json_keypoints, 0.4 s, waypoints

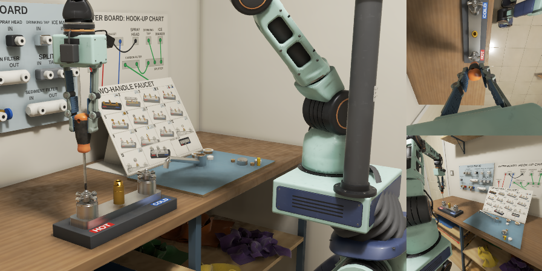R 415 438 260, 0 0 -100, -96 -28 0, 31. Base. Camera -403 1182 467, 55 -81 -21, -82 -57 1
{"arm": {"points": [415.1, 438.4, 379.9, 439.8, 445.0, 259.9, 390.8, 430.7, 259.9]}, "base": [0.0, 0.0, 0.000]}

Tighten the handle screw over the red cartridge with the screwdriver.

{"arm": {"points": [417.9, 437.4, 380.6, 422.1, 446.7, 260.7, 413.5, 428.7, 260.6]}, "base": [-0.2, -0.2, 0.000]}
